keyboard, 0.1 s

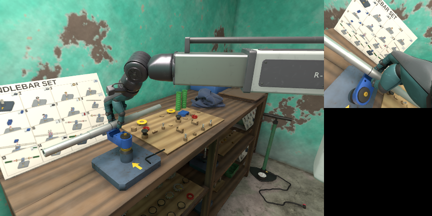R -154 283 589, 0 100 0, -74 1 67, 21, tips 15 28 122, 24 64 123, 6 65 123, -8 28 64, -17 31 57. Base. Camera 433, 1 36 93, 100 -2 0

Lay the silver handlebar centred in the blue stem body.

> x15
